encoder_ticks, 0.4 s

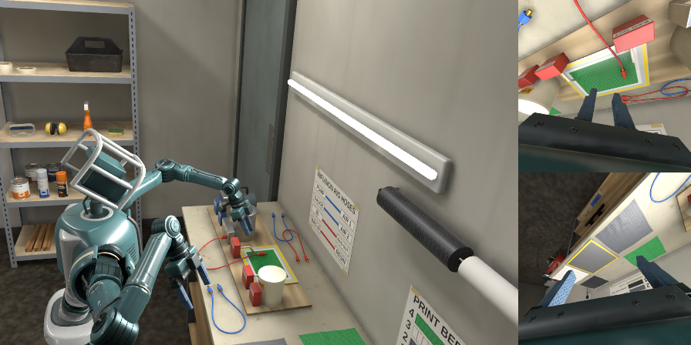R joints 157 78 -111 136 -78 112 -94, 306 -344 326, 39 -27 -88, 56 83 -1, 110. L joints 105 42 -106 80 99 -62 2, 614 215 174, 36 -21 -91, 58 82 4, 29. Torso joints 385. Base. Camera 133 -1362 1137, 28 88 -39, 96 -28 7
3830,2939,790,3598,1165,3321,982,110,3246,2522,839,2960,3177,1344,2067,29,385,0,0,2048

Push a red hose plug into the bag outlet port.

3830,2939,790,3597,1165,3321,981,110,3188,2493,807,2948,3146,1429,2076,29,384,0,0,2048
